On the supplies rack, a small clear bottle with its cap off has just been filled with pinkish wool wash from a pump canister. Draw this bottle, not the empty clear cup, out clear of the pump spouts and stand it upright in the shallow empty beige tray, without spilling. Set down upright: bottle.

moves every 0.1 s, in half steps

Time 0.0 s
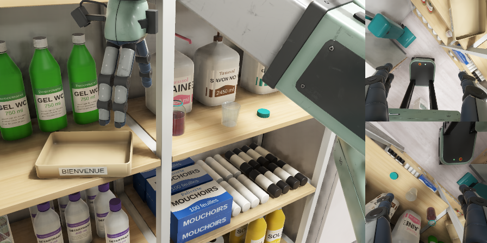C528 R557569462500600500477500403126t500425646i512574647m488574647e567518441 L479557372500600500523500597126t500575645i512426647m488426647e497506358

R499498498 L499498498t500499500i500501500m500501500
L501500504501500502500t500488500i500512500m500512500
L506504511501502504500i500512500m500512500
L515512524503502507500t500489500i500511500m500511500
L528518541502504512500t500493499i500509499m500509499
L540528562504506516500t500494500i500504500m500504500
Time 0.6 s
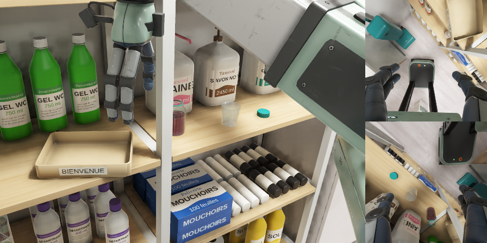C528 R557569462500600500477500403126t500425646i512574647m488574647e568518441 L481559375497600501524500597103t500561646i512441647m488441647e500507360

L552534581505510519500t500495500i500504500m500504500
L562540597507510523500t500500501i500504501m500504501
L570544606508512522500t500489502i500514501m500514501
L574546613508512522500t500499500i500502500m500502500
L575544615508514521500t500486500i500510500m500510500
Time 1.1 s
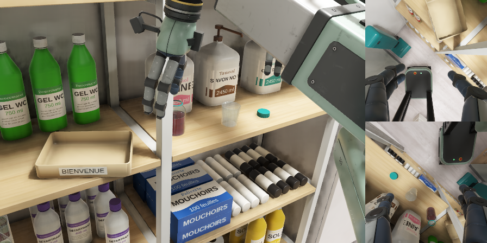C528 R557569462500600500477500403126t500425646i512574647m488574647e567518441 L493567395482598505531500595084t500552647i512451648m488451648e518515373

L573544616508514521500t500504498i500494499m500494499
L573542616509514518500
L571544616508514516500
L568544620508514516500
L562546622508514516500
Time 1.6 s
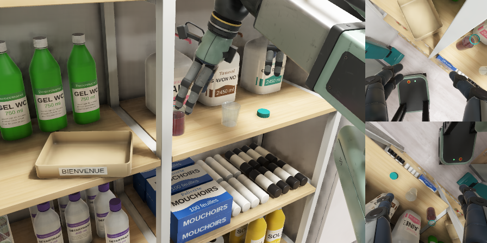C528 R557569462500600500477500403126t500425646i512574647m488574647e567518441 L507576419470595512540501592093t500556645i512446647m488446647e536524389

L556548622510514515500
L546550624510516515500
L532554625510518515500
L512556624511518517500
L490558617513518517500
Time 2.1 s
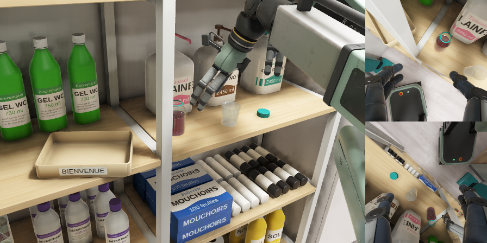C528 R558569462500600500477500403126t500425646i512574647m488574647e567518441 L516585442462590520549501587094t500556645i512446647m488446647e546535408

L473556600513518517500
L461550579512516515500
L461538555509512514500
L466524534508508510500
L477514517
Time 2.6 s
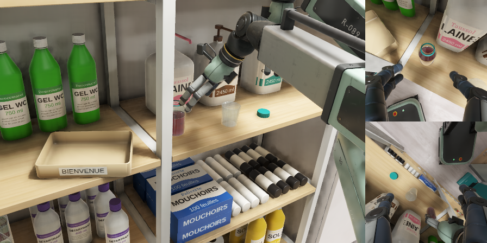C528 R557569462500600500477500403126t500425646i512574647m488574647e568518441 L510596461455584531558501581094t500556645i512446647m488446647e544546418

hold
hold
hold
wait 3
L499496496
hold
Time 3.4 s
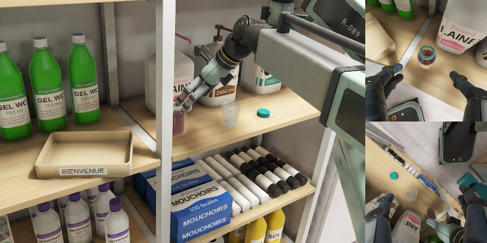C528 R557569462500600500477500403126t500425646i512574647m488574647e567518441 L508597462455583533559500581094t500556645i512446647m488446647e543547418

hold
hold
L494504500
L489512504
L481526511
L473538519t500492500i500505500m500505500
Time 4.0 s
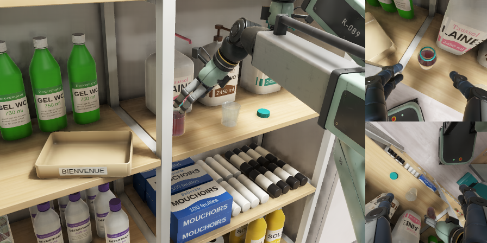C528 R557569462500600500477500403126t500425646i512574647m488574647e568518441 L506599463455583533559500581093t500556645i512446647m488446647e542548419

L465548526
L460554530i500505500m500505500
L460554530t500498500i500504500m500504500
L463550527i500503500m500503500
L467542521
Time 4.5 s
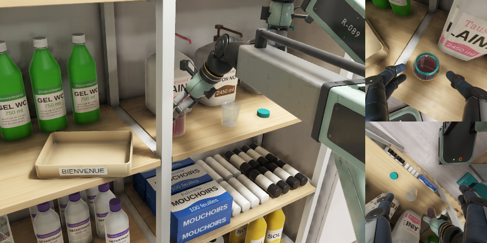C528 R557569462500600500477500403126t500425646i512574647m488574647e568518441 L499610469455583533559500581080t500549645i512452646m488452646e535557425

L474534516i500503500m500503500
L483522511t500494500i500507500m500507500
L488514507t500498500i500502500m500502500
Lt500500501i500498500m500498500
Lt500502500
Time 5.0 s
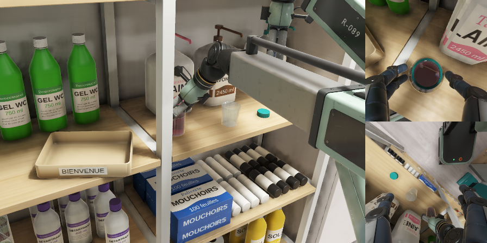C528 R557569462500600500477500403126t500425646i512574647m488574647e568518441 L496614472455583533559500581075t500547646i512455647m488455647e532562428

hold
Lt500489500i500512500m500512500
Lt500488500i500512500m500512500
Lt500488500i500512500m500512500
Lt500499500i500501500m500501500
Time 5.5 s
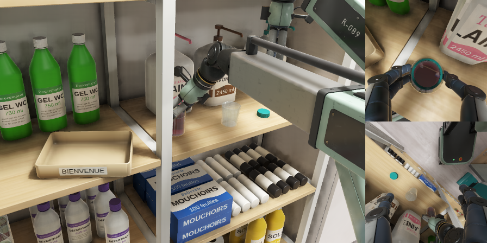C528 R557569462500600500477500403126t500425646i512574647m488574647e568518441 L496614472455583533559500581055t500537646i512465647m488464647e532562428

Lt500495499i500504499m500504499
Lt500489498i500508499m500508499
Lt500484497i500511498m500512498
hold
L499496498t500484496i500512498m500514498
L499490498
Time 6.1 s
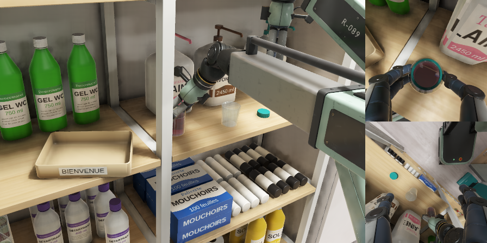C528 R557569462500600500477500403126t500425646i512574647m488574647e567518441 L496614472455583533559500581052t500535645i512467646m488465646e532562428

L499484498
L499476498
L499476498
R499498498 L499482498
hold
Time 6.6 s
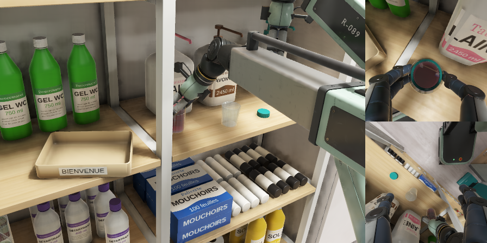C528 R557569462500600500477500403126t500425646i512574647m488574647e567518441 L496611471455583533559500581051t500535645i512467646m488465646e532559428

hold
hold
L504494494499502498500
L510494488
L521492475500504500500
L533490462500504500500
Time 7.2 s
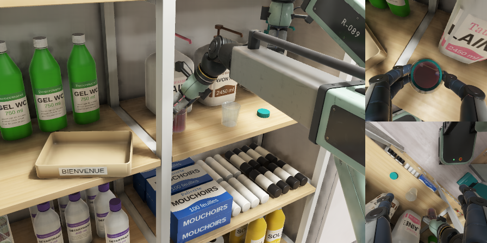C528 R557569462500600500477500403126t500425646i512574647m488574647e568518441 L497611470456583533560500580051t500535645i512467646m488465646e533558426

L546486445500506500500
L557482430500508500500
L564480414500510500500
L566478401499510498500
L558476391499512498500
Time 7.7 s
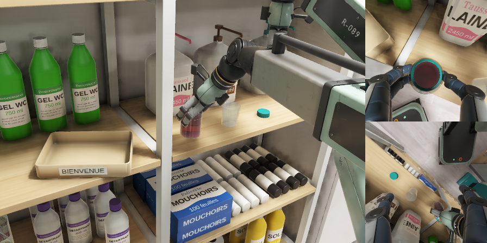C528 R557569462500600500477500403126t500425646i512574647m488574647e567518441 L508608456457583536564500577051t500535645i512467646m488465646e542556410

L542476384499514498500
L515476379500516500500
L487476379500518500500
L456476386500518500500
L434478397500518500500
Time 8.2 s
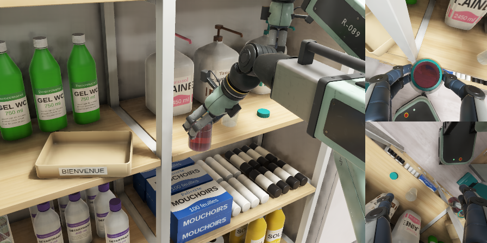C528 R557569462500600500477500403126t500425646i512574647m488574647e568518442 L511603433462583540572500569051t500535645i512467646m488465646e544552385

L411480411500516500500
L397482425500516500500
L387484444500514500500
L380484459500514500500
L375488478500512500500
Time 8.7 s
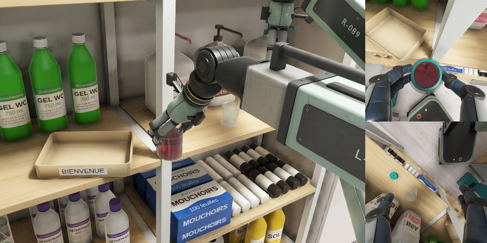C528 R557569462500600500477500403126t500425646i512574647m488574647e568518441 L491600419467583544580499560051t500535645i512467646m488465647e525550371

L372490494500512500500
L372492511500510500500
L374492523500508500500
L378494533501508502500
L381496540501506502500
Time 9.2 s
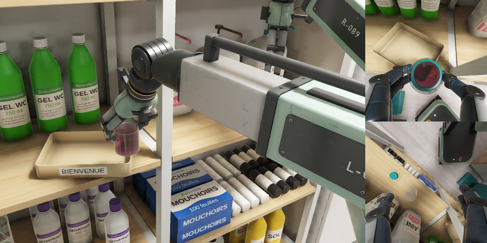C528 R557569462500600500477500403126t500425646i512574647m488574647e568518441 L465599421471584547584499554051t500535645i512467646m488465647e501548375

L388496544501506502500
L399498544
L414496538500504500500
L431498532
L451496523
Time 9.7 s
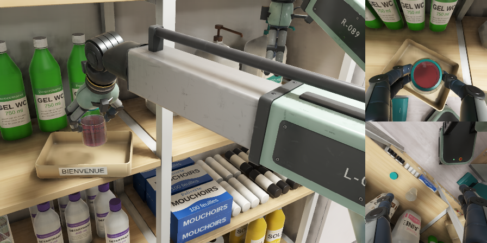C528 R557569462500600500477500403126t500425646i512574647m488574647e568518441 L446599430472584547586499551051t500535645i512467646m488465647e481548384

L467496514
hold
L493498503
hold
hold
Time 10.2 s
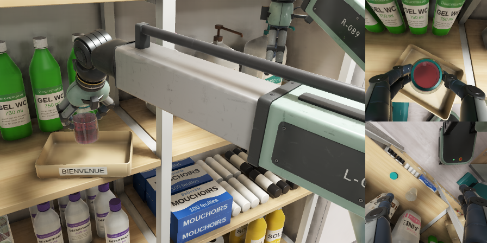C528 R557569462500600500477500403126t500425646i512574647m488574647e567518441 L441599432472583547586500551051t500535645i512467646m488465647e477548386

hold
hold
hold
L501496497500502500500
L502496499
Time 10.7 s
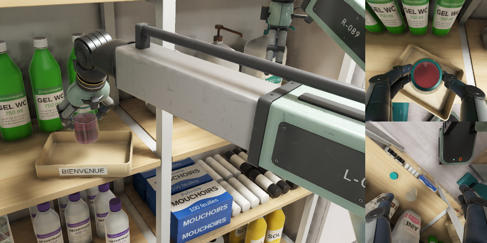C528 R557569462500600500477500403126t500425646i512574647m488574647e567518441 L441599432472583548586500551051t500535645i512467646m488465647e477548386

hold
hold
L499504498
L499512498
L501526497501498502500
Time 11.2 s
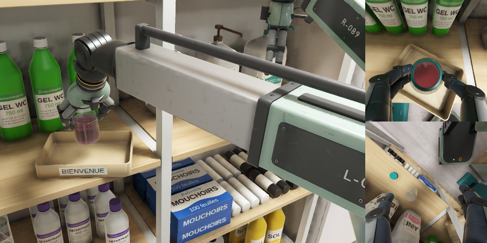C528 R557569462500600500477500403126t500425646i512574647m488574647e567518441 L442600432473584548586500551051t500535645i512467646m488465647e477549386

L501536497
L501544497
L501546497
L499542498
L499534498
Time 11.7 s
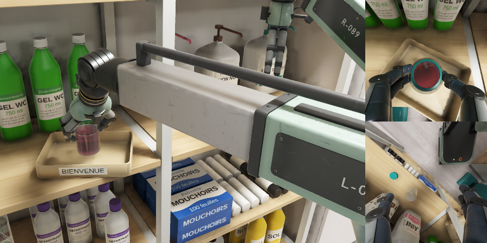C528 R557569462500600500477500403126t500425646i512574647m488574647e567518441 L442608432471583548586500551051t500535645i512467646m488465647e478557386

L499528498
L499522498
L499516498
L501510497
hold
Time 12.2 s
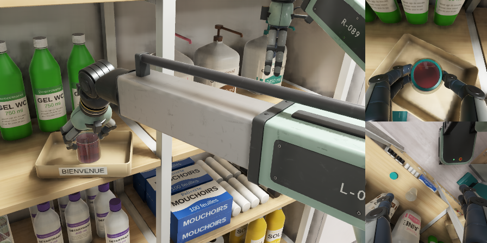C528 R557569462500600500477500403126t500425646i512574647m488574647e567518441 L442613432471583548586500551051t500535645i512467646m488465647e477561386

hold
L499500498t500488498i500509499m500511498
Lt500496500i500503500m500504500
Lt500501500i500499500m500499500
Lt500503500i500497500m500497500
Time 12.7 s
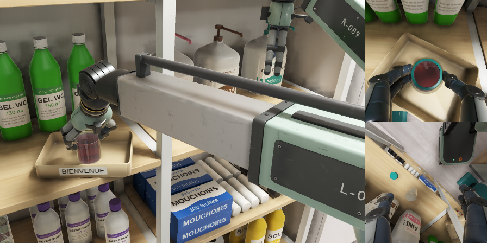C528 R557569462500600500477500403126t500425646i512574647m488574647e567518441 L442613432471583548586500551054t500536646i512466646m488465647e477561386

Lt500504500i500495500m500495500
Lt500508500i500491500m500492500
Lm500494500
Lt500504500i500495500
hold
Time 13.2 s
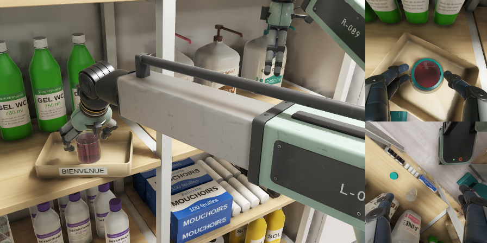C528 R557569462500600500477500403126t500425646i512574647m488574647e567518441 L442614432471583548586500551070t500544646i512457646m488457647e477561386

hold
Lt500506500i500494500m500494500
L502494495t500511500i500489500m500489500
L505486490
L512474481
L517462470
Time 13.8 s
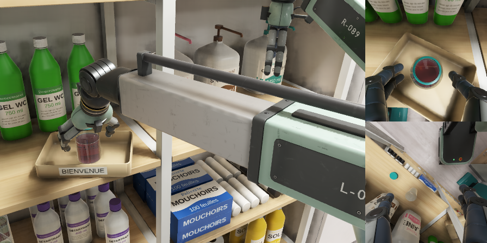C528 R557569462500600500477500403126t500425646i512574647m488574647e567518441 L443611430471583548586500551091t500555646i512447647m488447647e478560385

L524448457
L531436446
L536428437
L541426431
L537432433
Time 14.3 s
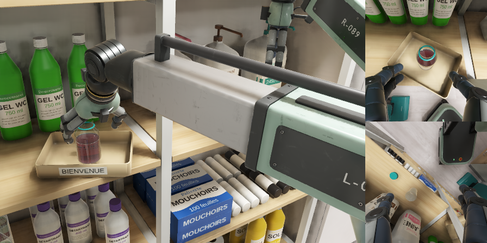C528 R557569462500600500477500403126t500425646i512574647m488574647e567518441 L449600420471583548586500551091t500555646i512446647m488447647e485550375

L533442441
L526458454
L518470468
L510484481
hold
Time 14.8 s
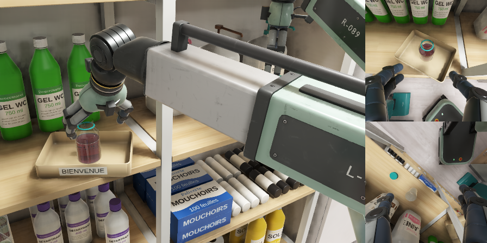C528 R557569462500600500477500403126t500425646i512574647m488574647e567518441 L454591411471583548586500551091t500555646i512446647m488447647e491543366

hold
hold
hold
hold
hold
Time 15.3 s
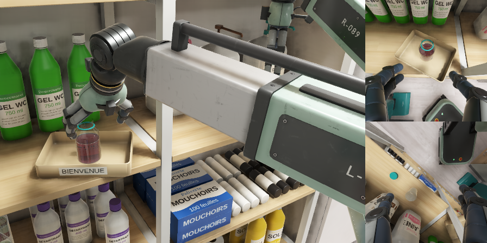C528 R557569462500600500477500403126t500425646i512574647m488574647e567518441 L454591411471583548586500551091t500555646i512446647m488447647e491542366

hold
hold
hold
hold
hold
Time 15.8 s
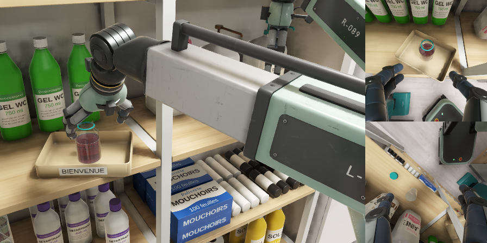C528 R557569462500600500477500403126t500425646i512574647m488574647e567518441 L454591411471583548586500551091t500555646i512446647m488447647e491542366

done
